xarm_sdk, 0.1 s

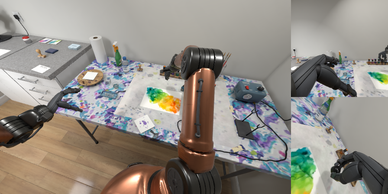R 556 -492 141, 0 1 -100, 92 -40 0, 17, tips 13 24 105, 20 53 105, 5 53 105, -8 36 47. L 480 56 283, 7 -79 -60, -92 18 -35, 81, tips 13 10 103, 18 -89 104, 3 -89 105, -11 -90 102. Camera 49 -38 677, 58 -32 -75, -48 -88 0
right.set_servo_cartesian([555.9, -492.4, 140.6, -179.8, -0.3, 66.5])
right.set_gripper_position(175)
right.move_thumb(12.7, 23.8, 104.7)
right.move_index(20.1, 52.8, 105.1)
right.move_middle(5.4, 53.3, 105.3)
right.move_ring(-8.2, 35.9, 47.2)
left.set_servo_cartesian([479.7, 55.8, 283.5, -149.9, -45.8, -123.7])
left.set_gripper_position(850)
left.move_thumb(12.6, 10.3, 103.3)
left.move_index(17.8, -89.0, 104.3)
left.move_middle(3.3, -89.5, 105.3)
left.move_ring(-10.6, -90.1, 102.1)

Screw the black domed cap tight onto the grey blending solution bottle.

right.set_servo_cartesian([525.0, -534.6, 141.3, -179.8, -0.3, 64.9])
right.set_gripper_position(17)
right.move_thumb(13.4, 33.2, 102.3)
right.move_index(19.5, 48.0, 103.5)
right.move_middle(5.1, 47.9, 103.3)
right.move_ring(-8.2, 35.4, 47.6)
left.set_servo_cartesian([479.5, 55.9, 283.6, -149.9, -45.8, -123.6])
